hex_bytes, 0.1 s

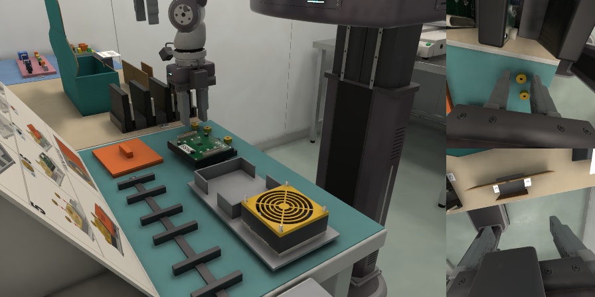R -225 114 1094, 0 100 0, -52 0 85, 94. L -72 293 750, 1 100 0, 84 -1 54, 34. Base. Camera 1173, -1 45 90, 100 2 0

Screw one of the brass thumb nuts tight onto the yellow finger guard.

8008008008008008000008077FF81A800800800A33800800800
